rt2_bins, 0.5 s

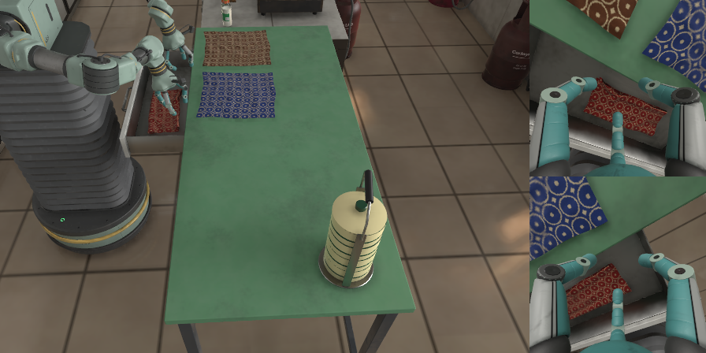R 520 -133 846, 22 -5 -97, -85 -50 -17, 69, tips 0 -43 147, 36 21 147, -37 21 147. L 532 156 848, 22 4 -97, 84 -52 17, 68, tips 0 42 146, 36 -21 147, -36 -21 147. Base. Camera 767 -1421 1847, 5 67 -74, 100 -7 1

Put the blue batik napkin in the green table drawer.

0 168 115 128 128 151 122 131 128 128 128 128 128 128 128 128 128 169 123 127 132 152 128 132 128 128 128 128 128 128 128 128 128 128 128 128
